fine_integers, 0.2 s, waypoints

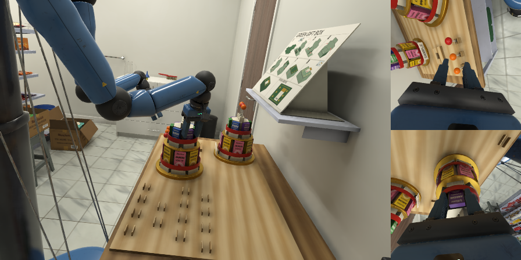R 507 57 195, -9 25 -96, -95 -32 0, 43. L 385 408 151, 46 -35 -82, -60 56 -58, 36. Base. Camera 339 -821 523, 20 92 -33, 98 -17 11
50658,5744,19511,-24063,17353,3301,4285,38547,40753,15073,-11149,25042,-7642,3575,0,0,0

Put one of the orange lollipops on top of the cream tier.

51026,5110,23512,-23912,17323,3223,9365,40778,39567,13237,-13288,24529,-6164,3575,25,18,11
